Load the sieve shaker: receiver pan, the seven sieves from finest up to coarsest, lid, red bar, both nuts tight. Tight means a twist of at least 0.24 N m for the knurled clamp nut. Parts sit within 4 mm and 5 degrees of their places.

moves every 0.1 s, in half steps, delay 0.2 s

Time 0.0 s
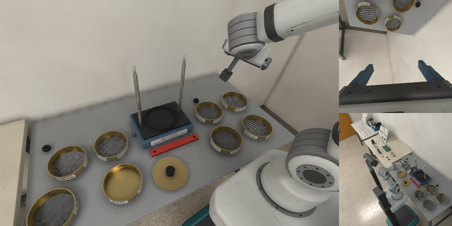C544 R566568385542559569419490558110e604488292

hold
R500502500
R500508500e500508500
R500518500e500518500
R500526500e501530498
R500534500e501536498
R500542500e500542500
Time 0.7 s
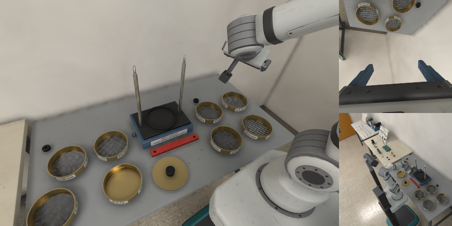C544 R566570385542559569419490558110e604490293

R500550500e496544502
R500554500e495544504
R500550500e496542502
R500544500e499542502
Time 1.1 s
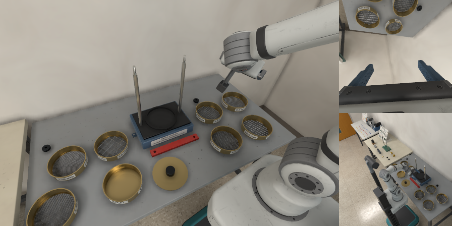C544 R566578385542559569419490558110e604498293

R500542500e500542500
R500544500e500542500
R500542500e501542498
R500542500e500542500
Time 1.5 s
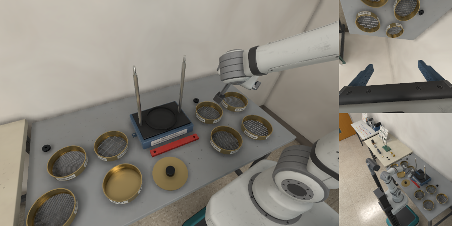C544 R566589385542559569419490558110e603509293

R500540500e501542498
R500540500e501542498
R500538500e501542498
R500542500e500542500
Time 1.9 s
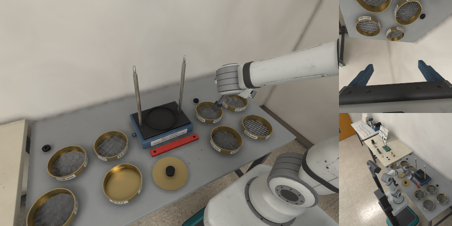C544 R566597385542559569419490558110e603516293

R500542500e500542500
R500542500e500542500
R500538500e501542498
R500542500e500542500
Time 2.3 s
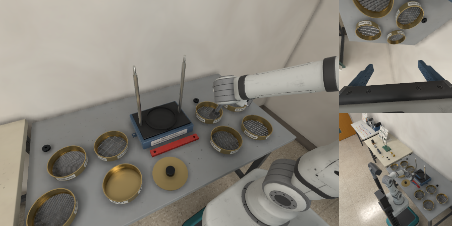C544 R566607385542559569419490558110e603527293

R500542500e500542500
R500542500e500542500
R500542500e500542500
R500542500e500542500
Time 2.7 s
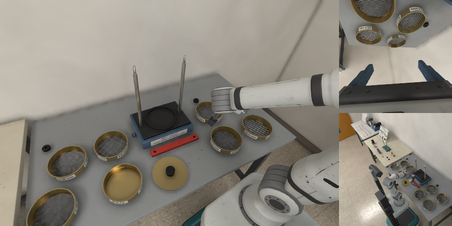C544 R566615385542559569419490558110e603533293

R500540500e500542500
R500540500e500542500
R500542500e500542500
R500542500e500542500
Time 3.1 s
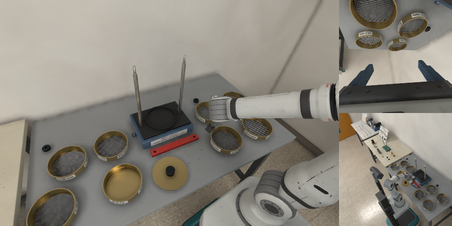C544 R566623385542559569419490558110e603542293

R500540500e501542498
R500540500e501542498
R500536500e504544498
R500528500e506544494
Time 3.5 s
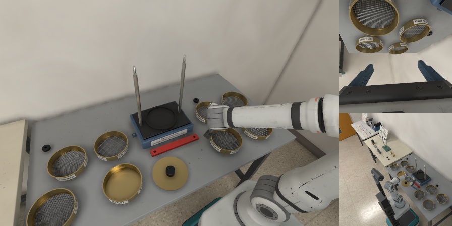C544 R566632385542559569419490558110e603551293

R500520500e505530496
R500510500e501514498
R500504500
hold
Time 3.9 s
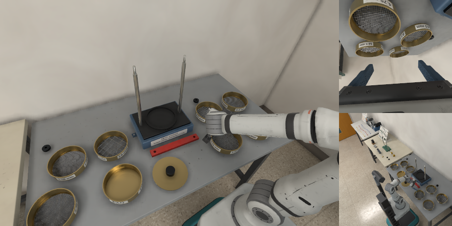C544 R566638385542559569419490558110e604559292

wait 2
E498492
E494473
E489452
E488445
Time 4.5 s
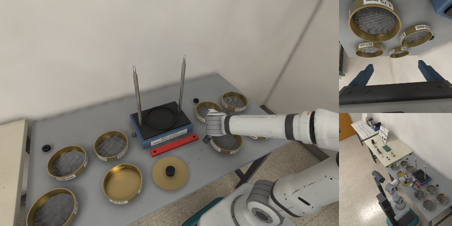C544 R566639385542559569419490558110e604559292

E490458
hold
hold
hold
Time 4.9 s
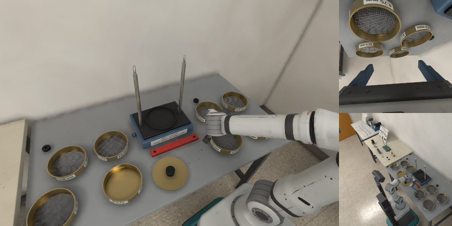C544 R566639385542559569419490558110e604559292

hold
hold
hold
R478502490497502501460
R455506479493506505460
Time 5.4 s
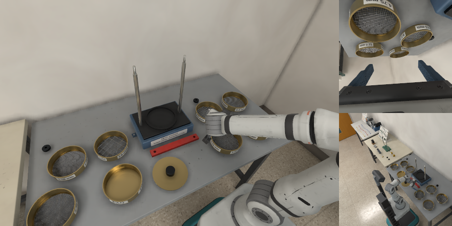C544 R566639385542559569419490558110e604559292

R426514468484514512460
R412520457475522520460
R400526450465530529460
R395528445461534536460
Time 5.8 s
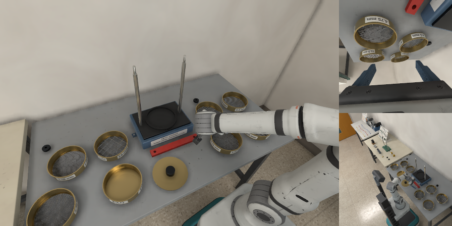C544 R555640380543567561424490564093e600559297

R395530445460538542460
R394528447463538546460
R395526450465540549500
R394526452468540553500
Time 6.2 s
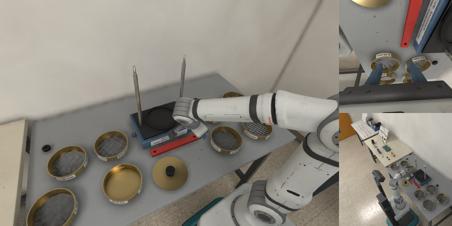C544 R534646368534589531444492583057e588558305

R391524452473540556500
R389522453477540556500
R389520453481538558500
R387520457485538558500
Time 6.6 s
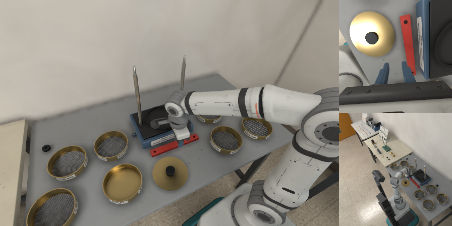C544 R509652357499600504475496597031e582558309

R386518458491538557500
R385518460494536554500
R392520464498530545500
R405520469499522534500
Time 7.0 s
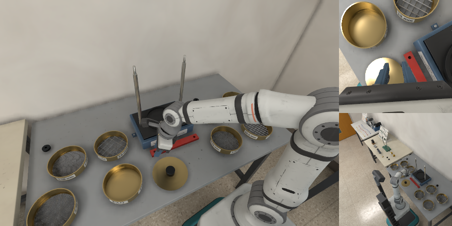C544 R488655349466594501499498600031e581558309

R429518476500512521500
R456514484
R478508494
hold
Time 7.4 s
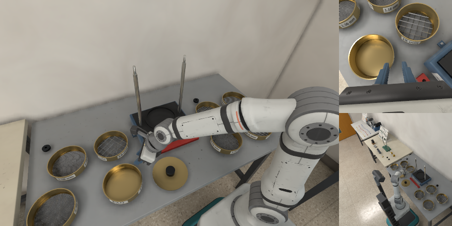C544 R471660343448585507513500599031e574559311

hold
hold
R493514501
R483528502
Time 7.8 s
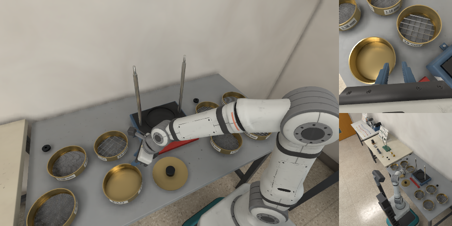C544 R469660343448585507513500599031e572560311

R476540502
R473542503
R471542502
R472542500
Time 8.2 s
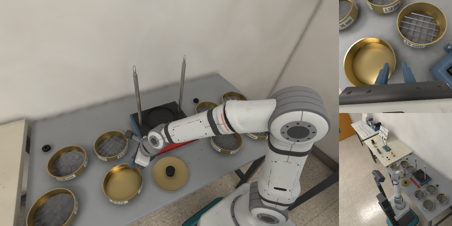C544 R465666343448585506513500599031e567561313

R477534501
R484524500
R493510501
hold
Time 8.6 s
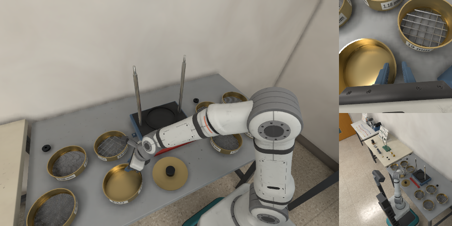C544 R460674344448585507513500599031e557564316

hold
R500500500500500500469
hold
hold
hold
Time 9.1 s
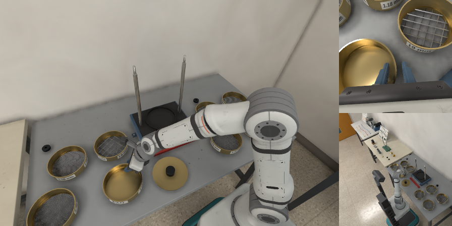C544 R459675344448585507513500599031e556565316

hold
hold
hold
hold
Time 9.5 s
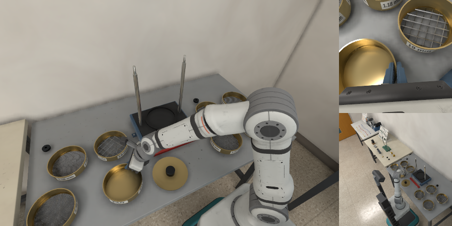C544 R459675344448585506513500599006e556565316

R500496500
R503484499
R503466499
R505448498
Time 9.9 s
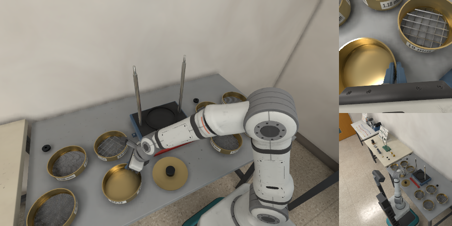C544 R459675344448585507513500599005e556565316

R505440498
R505448498
R504464498
hold
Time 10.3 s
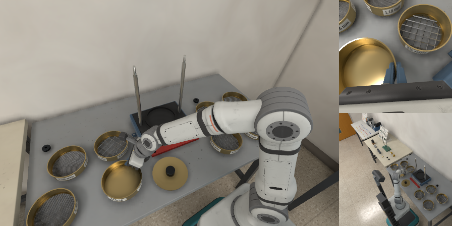C544 R460666344448585507513500599005e562563314

R500492500
hold
hold
R515488511497506501500
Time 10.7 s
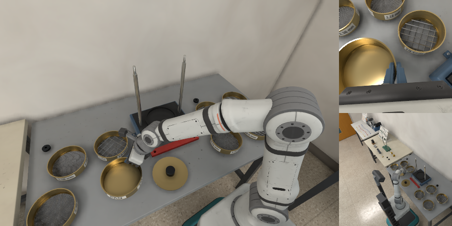C544 R461662343448585507513499599005e564562313

R532478525497514501500
R551474540497526501500
R559476550499534502500
R562478553500538500500
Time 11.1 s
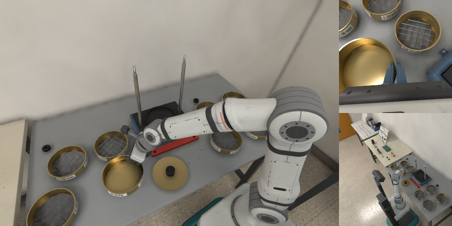C544 R464660346448585509517500599005e567561313

R563478554498538499500
R561480551498540499500
R559482550497540501500
R557484549499540502500
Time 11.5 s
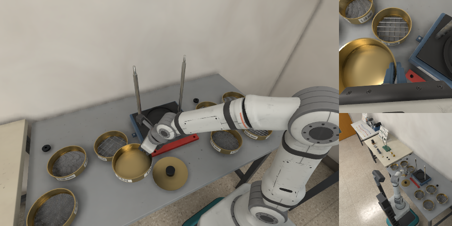C544 R478655358453585523545500589005e579559310

R559486550500540500500
R557488549500540500500
R557488549497538501500
R556490550497538501500
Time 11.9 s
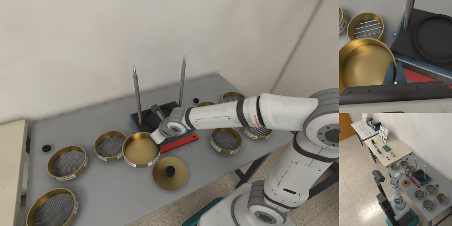C544 R490652368461585536568500573005e584558308

R557490549500540500500
R555492549500540500500
R554492551499540502500
R549494555499538502500
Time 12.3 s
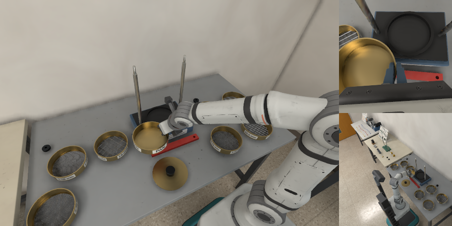C544 R500651378471585544584501554005e586558307

R544494557500538500500
R535494559500540500500
R526496563502540501500
R511502570501534503500
